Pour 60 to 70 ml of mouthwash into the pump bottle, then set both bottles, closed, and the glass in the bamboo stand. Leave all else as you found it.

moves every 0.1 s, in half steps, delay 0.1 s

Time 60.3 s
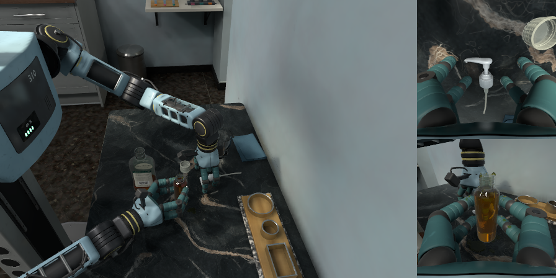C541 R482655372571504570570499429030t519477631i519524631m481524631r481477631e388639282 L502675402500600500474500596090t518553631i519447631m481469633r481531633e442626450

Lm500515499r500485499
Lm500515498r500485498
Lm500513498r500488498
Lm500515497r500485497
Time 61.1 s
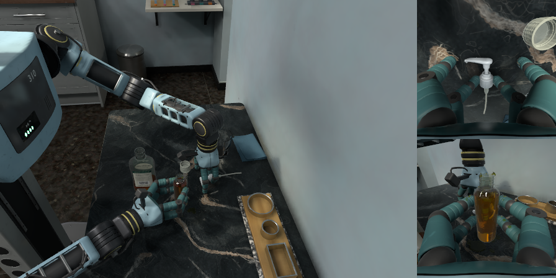C541 R482655372571504570570499429030t519477631i519524631m481524631r481477631e388639282 L502675402500600500474500596090t518553631i519447631m481483634r481517634e442626450

L498484502
L498468502
L498442500496496500500
L498426500492492502500
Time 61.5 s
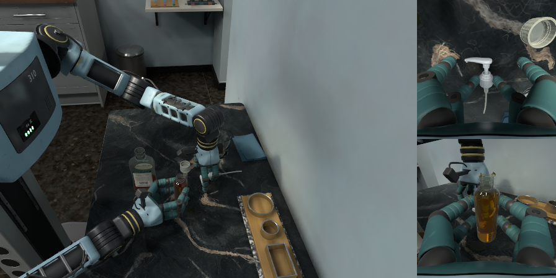C541 R482655372571504570570499429030t519477631i519524631m481524631r481477631e388639282 L502672402500600500473500596090t518553631i519447631m481482634r481517634e442626450

L500436502476478508500
L500460502460466514500
L498480504450456518500
L498488504446452518500
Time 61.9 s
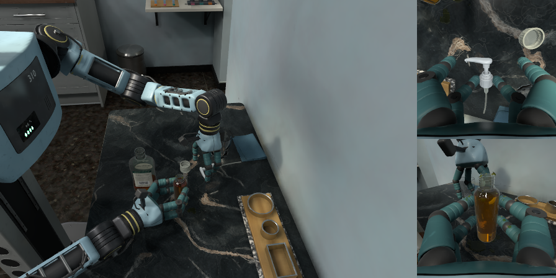C541 R482655372571504570570499429030t519477631i519524631m481524631r481477631e388639282 L502662402496598483459514590090t518553631i519447631m481482634r481517634e442625453

L496490504444450518500
L496486502442450518500
L496480500442450518500
L494472498444452518500
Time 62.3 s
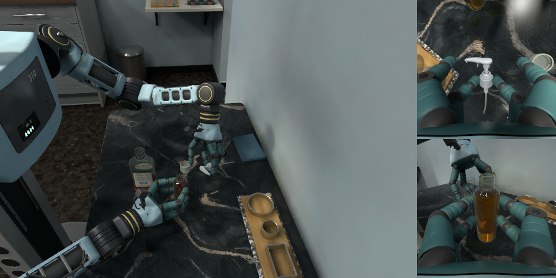C541 R482655372571504570570499429030t519477631i519524631m481524631r481477631e388639282 L501659401496586449432535564090t518553631i519447631m481482634r481517634e436632457

L494462494444452518500
R500498502 L492454490444450516500
R508498510500502498500 L490446488442450516500
R518498518500504498500 L488438484442450518500
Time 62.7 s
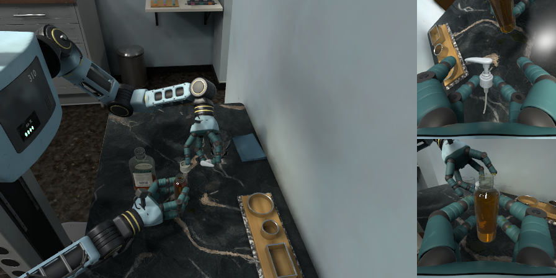C541 R483655372571504570570499429030t519477631i519524631m481524631r481477631e388639282 L501652400508564423413543527090t518553631i519447631m481482634r481517634e427639458

R528498526500506500500 L488428480442452518500
R534498530500506500500 L488418476442452518500
R536498530500506500500 L486406472444452516500
R534498532500506500500 L484396470444450516500
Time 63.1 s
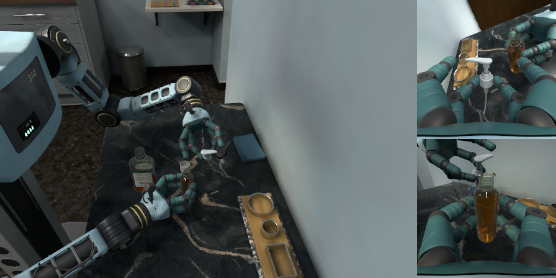C541 R487655376573504568568499427030t519477631i519524631m481524631r481477631e389644289 L500641397525540412407536490090t518553631i519447631m481482634r481517634e415647453

R534498532500508500500 L484386466444452516500
R534498530500508500500 L482380464444454516500
R532498528500506500500 L484386466452460514500
R526498524500504500500 L486404470460468510500
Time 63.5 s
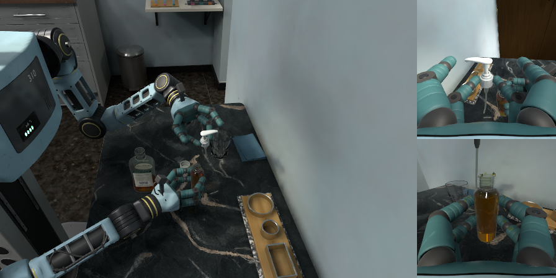C541 R494655382576503565565499424030t519477631i519524631m481524631r481477631e390649300 L498618391551512415414514450090t518553631i519447631m481482634r481517634e405652442

R516498516 L490438478472476506500
L492468486480484504500
hold
L496496496
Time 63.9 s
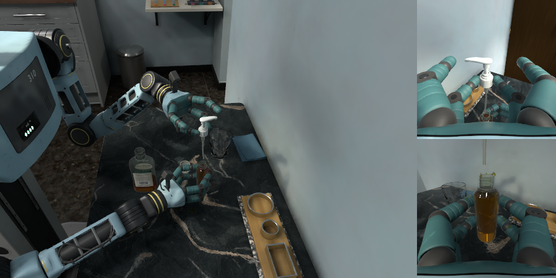C541 R498655385577503564564499423030t519477631i519524631m481524631r481477631e392651306 L497608387563501422422500437090t518553631i519447631m481482634r481517634e400652432

hold
R498500500
hold
hold
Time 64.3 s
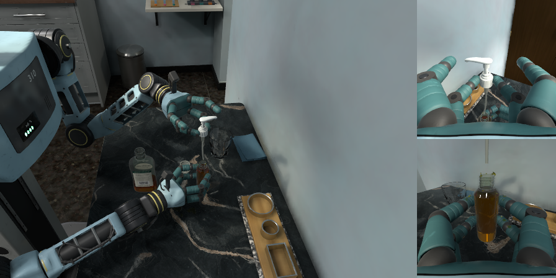C541 R497655385577503564564499423030t519477631i519524631m481524631r481477631e392651306 L497608387563500423423500437090t518553631i519447631m481482634r481517634e399652431

hold
hold
L496498500
hold
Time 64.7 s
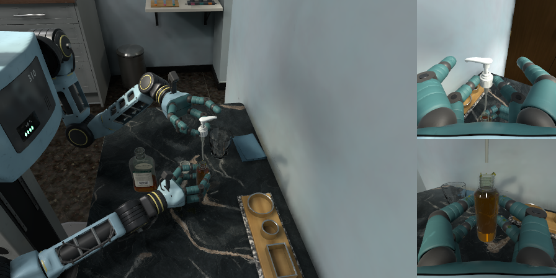C541 R497655385577503564564499423030t519477631i519524631m481524631r481477631e392651306 L497608387563500423423500437090t518553631i519447631m481482634r481517634e399652431

hold
hold
L496508500
L494518500500498498500
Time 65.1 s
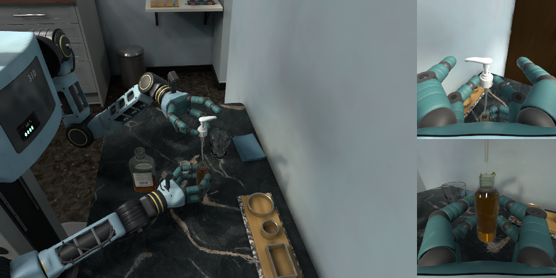C541 R497655385577503564564499423030t519477631i519524631m481524631r481477631e392651306 L496608387563500423423500437090t518553631i519447631m481482634r481517634e399652431

L496530500
L498538500
L500550502
L502560502
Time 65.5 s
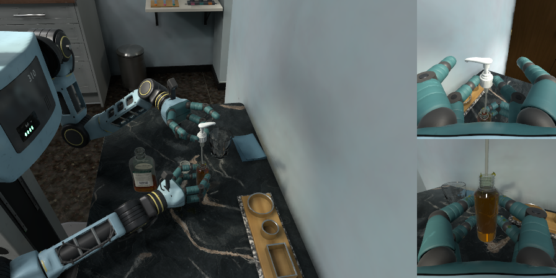C541 R497655385577503564564499423030t519477631i519524631m481524631r481477631e392651306 L496613386564500423423501436090t518553631i519447631m481482634r481517634e396652431

L504566504
L504566504
L502560502
L500552502
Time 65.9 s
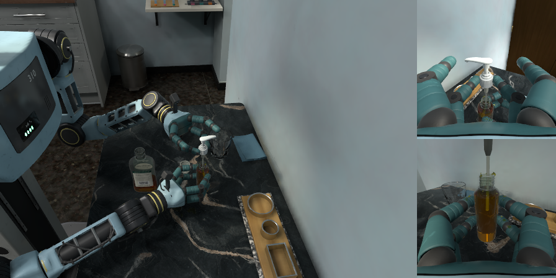C541 R497655385577503564564499423030t519477631i519524631m481524631r481477631e392651306 L497625387564499423423501436090t518553631i519447631m481482634r481517634e391653433

L500540500e490502498
L500528500
L498516500
hold
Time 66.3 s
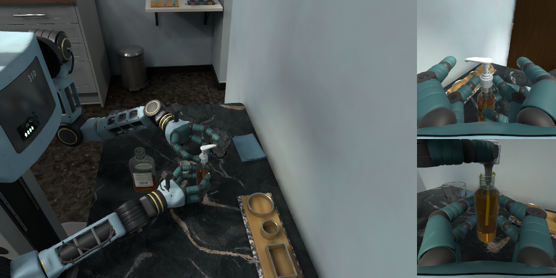C541 R497655385577503564564499423030t519477631i519524631m481524631r481477631e392651306 L497632387564500423423501436090t518553631i519447631m481482634r481517634e389653434

hold
hold
hold
L496498502
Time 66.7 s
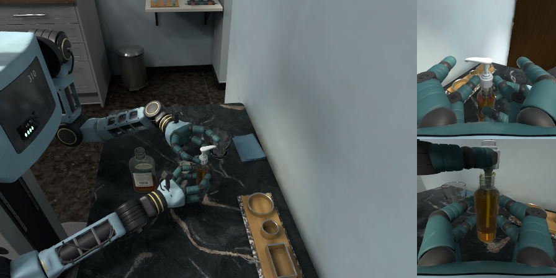C541 R497655385577503564564499423030t519477631i519524631m481524631r481477631e392651306 L497633387564500423423501436090t518553631i519447631m481482634r481517634e388654434

hold
L496500502
hold
L498504500
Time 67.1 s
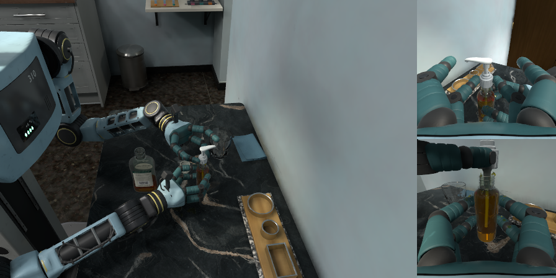C541 R497655385577503564564499423030t519477631i519524631m481524631r481477631e392651306 L497633387564500423423501436090t518553631i519447631m481482634r481517634e388654434

L498508500
L498510500
L498510502
L498512502
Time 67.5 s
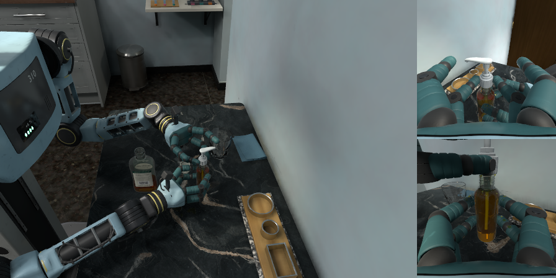C541 R497655385577503564564499423030t519477631i519524631m481524631r481477631e392651306 L497634387564500423423500436090t518553631i519447631m481482634r481517634e388654434

L498512502
L498512500
L498512500
hold
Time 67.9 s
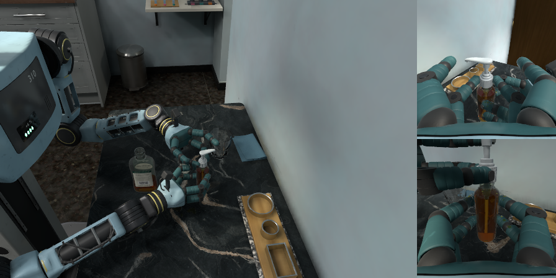C541 R497655385577503564564499423030t519477631i519524631m481524631r481477631e392651306 L497637387564500423423501436090t518553631i519447631m481482634r481517634e387654434

hold
R498498500 L498498500
hold
hold
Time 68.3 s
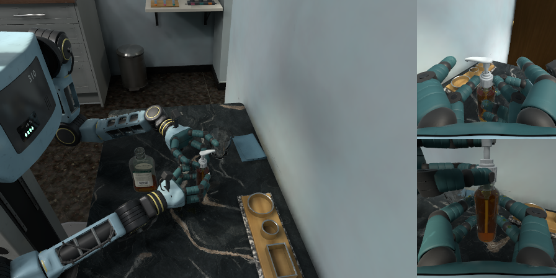C541 R497655385577503564564499423030t519477631i519524631m481524631r481477631e392651306 L497637387564500423423501436090t518553631i519447631m481482634r481517634e387654434

hold
hold
hold
R498498502500496500500 L500500502500508500500
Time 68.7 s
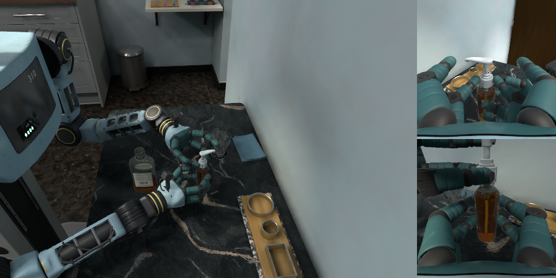C541 R497655385577503564564499423030t519477631i519524631m481524631r481477631e392651306 L497637387564500423423501436090t518553631i519447631m481482634r481517634e387654434

R498498502500492500500 L500500502500518500500
R500496502500484500500 L502500504500528500500
R500496502500478498500 L504500504500536500500
R502496500500472498500 L504502502500540500500
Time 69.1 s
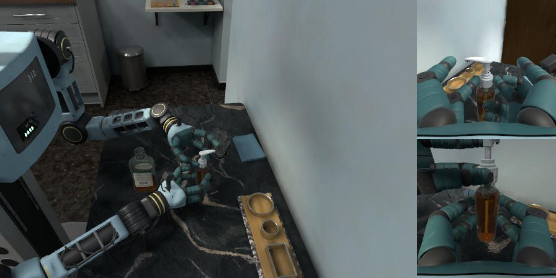C541 R497655385573503568568499427031t519478631i519524631m481524631r481477631e396649301 L497637388555500416416501445090t518553631i519447631m481482634r481517634e391654437

R502498496498468500500 L506502502500542500500
R504500490498468500500 L506502502500542500500
R504498490498466500500 L506500502500542500500
R504498492498468500500 L504500502500540500500
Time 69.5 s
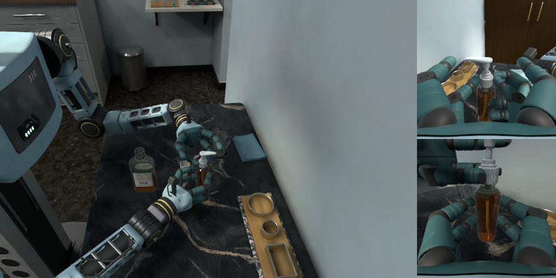C541 R498656385560502580580499440030t519478630i519525631m481524631r481478631e417632285 L498637388532499405405501468090t518553631i519447631m481482634r481517634e403652444

R502496494496470500500i500473490m500474490r500523491 L504500502502540500500
R502496496496476500500 L502500504502536500500
R500496500498482500500 L502498504502530500500
L500498504500518500500
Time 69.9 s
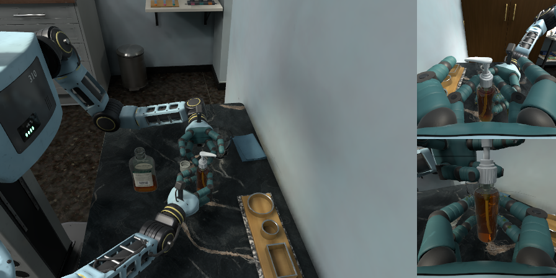C541 R498656384546504589589499454030t519477631i519524631m481524631r481478631e430618282 L498637388509500400400501491090t518553631i519447631m481482635r481517634e416648447

Ri500475491
hold
hold
hold
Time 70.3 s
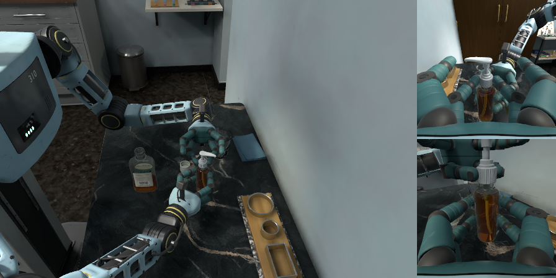C541 R498655384543504590590499457030t519477631i519524631m481524631r481478631e432615283 L498637388503499400400501497090t518553631i519447631m481482635r481517634e420645448

Lm500512497r500488497
L498500502m500504499r500496499
R498498500 L498500504t500501500i500499500m500499500r500501500
L498500506t500504500i500496500m500497499r500503499
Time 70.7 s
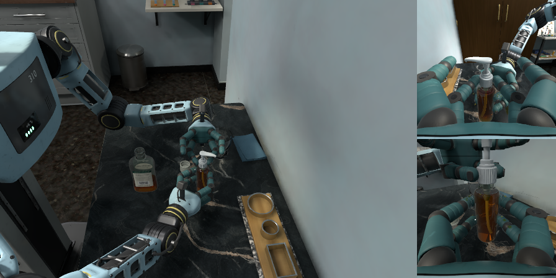C541 R498655384543504590590499457031t519478631i519524631m481524631r481478631e432615283 L498637388503499400400501497090t518553631i519447631m481481635r481517635e420645448

L498498516t500506500i500494500m500495499r500505499
L496496530502502500500t500503500i500496500m500486497r500515497
L496492552504502504500t500498500i500501500m500478497r500522497
L498488564512504512500t500493500i500506500m500477497r500524497
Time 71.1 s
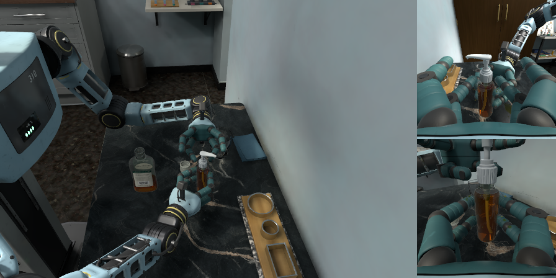C541 R498655384543504590590499457031t519478631i519524631m481524631r481478631e432615283 L498637392503500400400500497100t518558631i519442631m481473633r481526633e420645449

L502480540530504530500t500491500i500509500m500484498r500516498
L506474504550502550500t500490500i500510500m500492499
L508470478564492562500i500508500
L506470470570482564500r500501500
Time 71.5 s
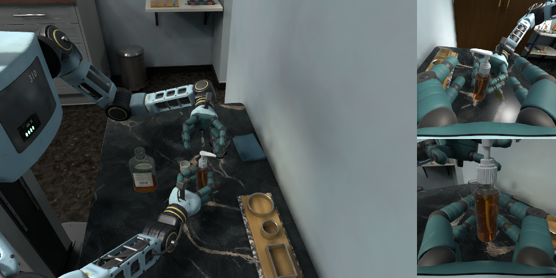C541 R498655384543504590590499457031t519478631i519524631m481524631r481478631e432615283 L499634397499521402402480497081t518548631i519451631m481455631r481545631e424642456

L502472472570470564500
L500472474568462562500
R498498500 L496472476566454558500m500501500
L494472476566448554500
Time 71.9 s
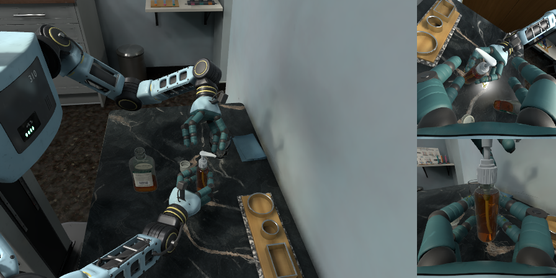C541 R498655384543504590590499457031t519478631i519524631m481524631r481478631e432615283 L500630392498559420420451466075t518545631i519454631m481455631r481545631e434633458

L492474476564442550500e562426484
L490474476564438548500e564404494
L486474478562432542500e562390498
L484474480562430536500e556380488
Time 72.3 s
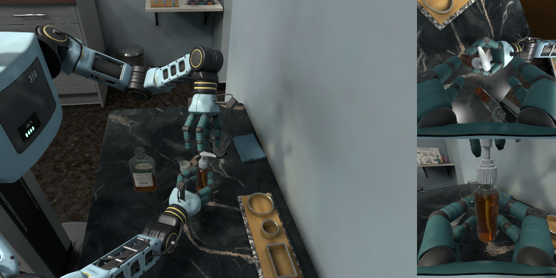C541 R498655384543504590590499457031t519478631i519524631m481524631r481478631e432616283 L499627388498586449456454423075t518545631i519454631m481455631r481545631e445620456

L480474482560428526500e546382478
L480476484556428518500e536384470
L480480486548434510500e524398468
L484486490540444502500e516414466
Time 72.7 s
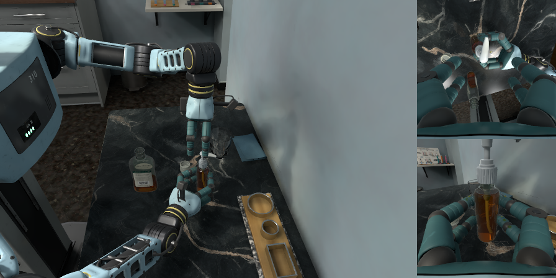C541 R498655384543504590590499457031t519478631i519524631m481524631r481478631e432616283 L496623385499599483501483401075t518545631i519454631m481455631r481545631e454600453

L488502494526462500500e508452474
L492516496514478498500
L494516500506490500500
L496510500
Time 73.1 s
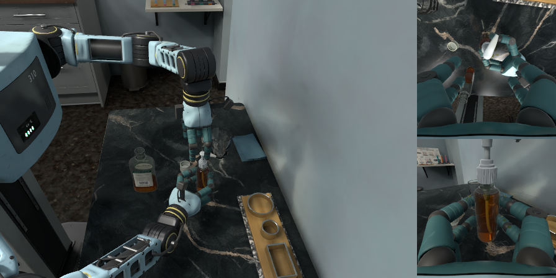C541 R498655384543504590590499457031t519478631i519524631m481524631r481478631e432615283 L494624384500600499523499403075t518545631i519454631m481455631r481545631e456589449

hold
hold
hold
L498508500t500494500i500506500m500506500r500494500
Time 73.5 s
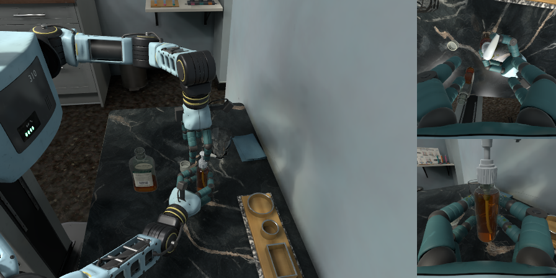C541 R498655384543504590590499457031t519478631i519524631m481524631r481478631e432615283 L494625384500600500524500403075t518545631i519454631m481455631r481545631e456589448

L498520500502500498500t500487500i500512500m500512500r500488500
L500538498504500498500m500512500r500488500
L498550498504500500500t500488500i500512500m500512500r500488500
L498556500504500500500t500490500i500512500m500511500r500488500
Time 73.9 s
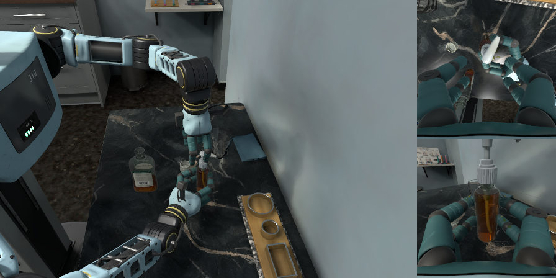C541 R498655384543504590590499457031t519478631i519524631m481524631r481478631e432615283 L494629384501600501524501403053t518534631i519464631m481465631r481535631e456591448

L498552502t500491498i500514497m500514497r500486497
L498542502t500496500i500504500m500504500r500496500
L498528502t500490498i500515496m500515496r500485496
L498516502t500479493i500530487m500530487r500470488
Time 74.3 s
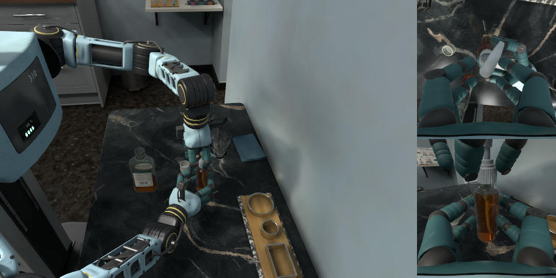C541 R498655384543504590590499457031t519478631i519524631m481524631r481478631e432615283 L494638384501600503524502403033t518525630i519475630m481476630r481524630e455595448

Lt500501501i500499501m500498501r500502501
Lt500507502i500491503
Lt500509503i500490503
Lt500505501
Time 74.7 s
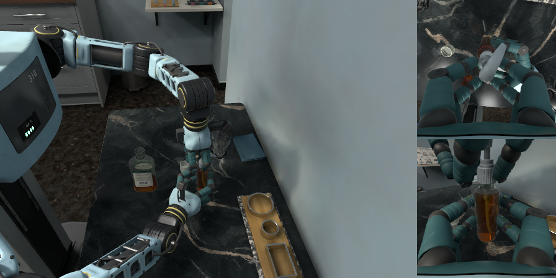C541 R498655384543504590590499457031t519478631i519524631m481524631r481478631e432615283 L494640384501600502524502403029t518523631i519478630m481481630r481519630e455596448

Rt500520493i500470487m500470487r500528488 Lt500494500i500504500m500503501r500497501
Rt500529487i500458476m500458476r500540477 L498498500t500488499i500511500m500504500r500490500
Rt500530486i500456474m500456473r500542475 Lt500495500i500504500m500502500r500498500
Rt500530485i500456473r500542474 Lt500492497i500514495m500515495r500487495
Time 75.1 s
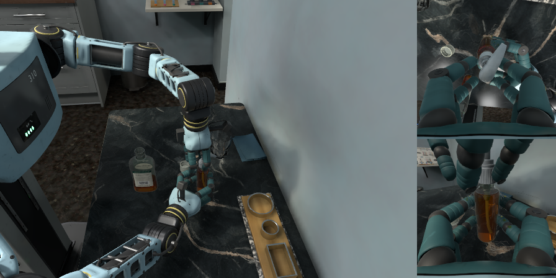C541 R498655384543504590590499457030t519478630i519524631m481524631r481478631e432615283 L494640384501600502524502403022t518518631i519480631m481480631r481519631e455596448

Ri500456473m500456473 Lt500483492i500527487m500529487r500474487
Lt500473485i500540474m500541474r500461475
Lt500473484i500540473r500468477
Lt500472485i500541472m500528479r500472480
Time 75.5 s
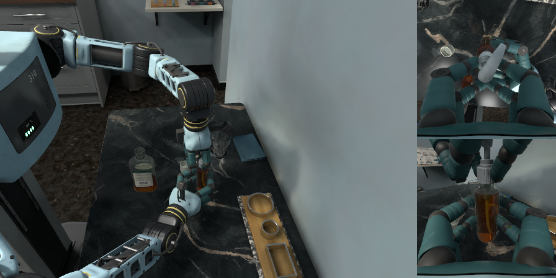C541 R498655384543504590590499457029t519478630i519524631m481523631r481478630e432615283 L494640384501600502524502403017t518516629i519483630m481495626r481505626e455596448

L496498502500504500500
L496498506500528502500
R498498500500498500500 L496498510500556502500
R498498500500496500500 L498498516500592502500e500488516
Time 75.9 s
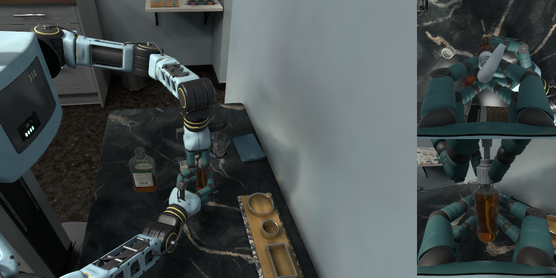C541 R498655384543504590590499457029t519478630i519524631m481523631r481478630e432615283 L494640384500600503515503401017t518516629i519483630m481495626r481505626e455596448

R500498500500494500500 L502498520498618502500
R500498502500492500500 L506498522500634504500
R500498502500490500500 L510496522500638504500
R500498500500488500500 L514498518500640504500
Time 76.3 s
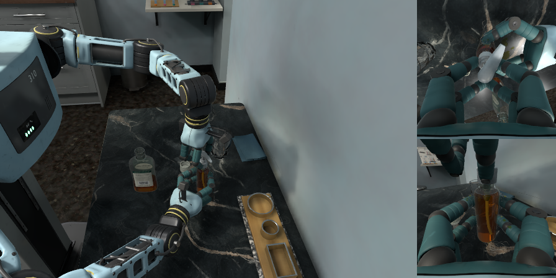C541 R498655384539504592592499461029t519478630i519524631m481523631r481478630e433614283 L495640387500600502446502416017t518516629i519483630m481495626r481505626e455595451

R500500500500488498500 L516498514500640504500e502486500
R500498502500486498500 L518498510500642504500e502486496
R500498500500484498500 L520498506500642504500e502484492
R500498500500484500500 L520498500500642504500e502486486
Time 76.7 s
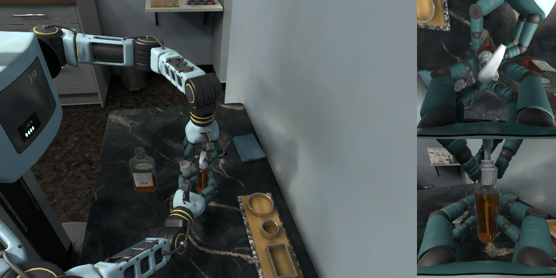C541 R498655384532504595595498468029t519478630i519524631m481523631r481478630e436611285 L498640389500600503401500487017t518516629i519483630m481495626r481505626e455593451

R500498500500482500500 L518498496500642504500
R500498500500482498500 L516498490500640504500
R500498500500482498500 L514498486500640504500
R500500500500482498500 L512500484500642504500
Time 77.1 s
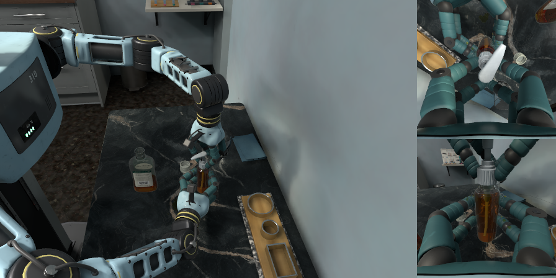C541 R498655384522503598598498479029t519478630i519524631m481523631r481478630e440609288 L502640388500600503426498567017t518516629i519483630m481495626r481505626e456591449

R500500500498482498500 L508500480500642504500e502488470
R500500500498482498500 L502500480500642504500
R500498502498484500500 L496498480500640502500
R500498502498484500500 L492498480500640502500
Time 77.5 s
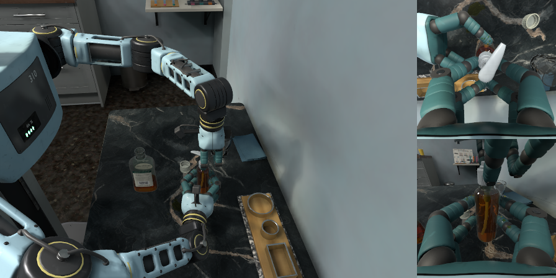C541 R499655384511503599599498490029t519478630i519524631m481523631r481478630e443607292 L503640385500600503505497600017t518516629i519483630m481495626r481505626e456589444

R500498502498484500500 L488498482500642502500
R500498500500484500500 L484498484500642504500e500494490
R500498502500486500500 L480498488500642504500e500490498
R500498502500488500500 L476498492502640504500
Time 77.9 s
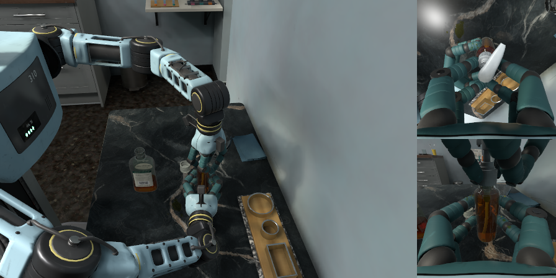C541 R499655384501503600600498499029t519478630i519524631m481523631r481478630e445607297 L502640381500600502579498561017t518516629i519483630m481495626r481505626e456589442

R500498502498490498500 L476498496502640502500
R500498502498492500500 L474498500500640502500
R498498500500492500500 L476498504500638504500
L478498508500624504500
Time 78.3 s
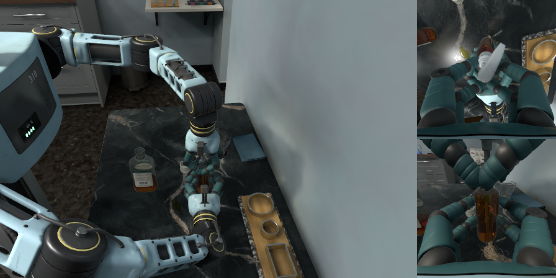C541 R499655384494504600600497506029t519478630i519523631m481523631r481478630e447607300 L498640380501600502598500479017t518516629i519483630m481495626r481505626e456588444

R498500502500496500500 L482498510500604502500e500494516
L488498508500566502500
hold
R498498500 Lt501473486i500542471
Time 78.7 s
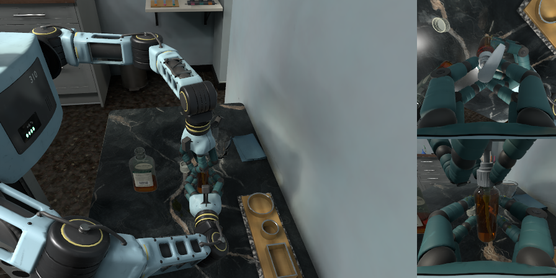C541 R499655384492504600600497508029t519478630i519523631m481523631r481478630e447608302 L495641382501600502570501429017t518516629i519483630m481495626r481505626e456588447

hold
hold
Lt500486494i500524489m500515491r500485491
L498494502t499500500i500499500m500499500r500499500
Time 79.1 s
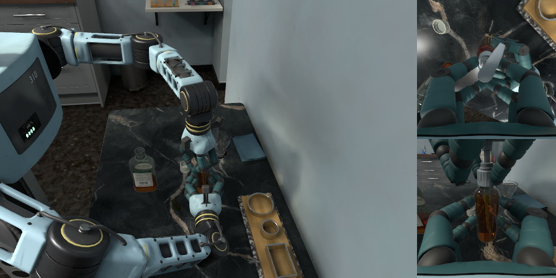C541 R499655384492504600600497508029t519478630i519524631m481523631r481478630e447608302 L495641382500600502569501428017t519516629i519483630m481495626r481505626e456588447

L498482500t499502500i500498500m500498500r500502500
L496466500t499503500i500496500m500496500r500504500
L496444500t500509500i500491500m500487502r500514502
L496432500t500510500m500484503r500516503
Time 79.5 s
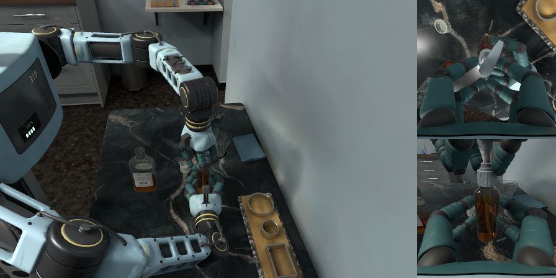C541 R499656384492504600600497508029t519478630i519524631m481523631r481478630e447608302 L495637381500600502569501428023t518519630i519480630m481492626r481508626e456587446

L496436500t500507501m500484504r500516504
L496450500500496500500m500489503r500511503
L496468500500476498500m500493502r500507502
L498484502500446498500r500504501
